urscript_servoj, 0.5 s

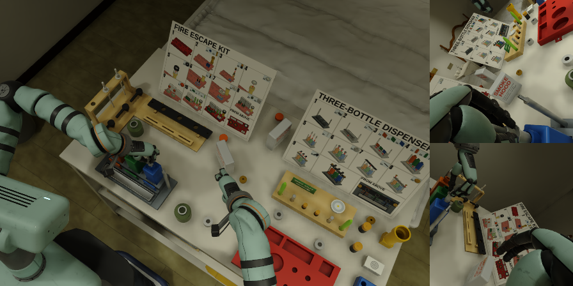R joints 56 94 -23 116 129 -63 7, 490 -250 263, 14 16 -98, 63 75 21, 60, tips 12 3 104, 20 75 106, 5 75 105. L joints 105 55 -73 122 91 -77 73, 471 11 194, 8 4 -100, -71 70 -2, 4, tips 14 -29 104, 20 -45 105, 5 -46 105. Torso joints 171. Base. Camera 203 -406 1192, 38 25 -89, 54 -84 0
servoj([0.9838, 1.6452, -0.4097, 2.0292, 2.2569, -1.1003, 0.1205]) # right
rq_move(65) # right
set_thumb([0.012, 0.003, 0.104]) # right
set_index([0.020, 0.075, 0.106]) # right
set_middle([0.005, 0.075, 0.105]) # right
servoj([1.8255, 0.9585, -1.2796, 2.1281, 1.5796, -1.3360, 1.2767]) # left
rq_move(242) # left
set_thumb([0.014, -0.029, 0.104]) # left
set_index([0.020, -0.045, 0.105]) # left
set_middle([0.005, -0.046, 0.105]) # left
set_torso([0.171])
set_base([0.000, 0.000, 0.0000])

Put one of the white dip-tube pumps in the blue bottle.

rq_move(64) # right
set_thumb([0.013, 0.002, 0.104]) # right
set_index([0.020, 0.076, 0.106]) # right
set_middle([0.005, 0.076, 0.105]) # right
servoj([1.7674, 0.9398, -1.3033, 2.1416, 1.4875, -1.3194, 1.3009]) # left
rq_move(255) # left
set_thumb([0.013, -0.039, 0.101]) # left
set_index([0.019, -0.040, 0.103]) # left
set_middle([0.005, -0.040, 0.102]) # left
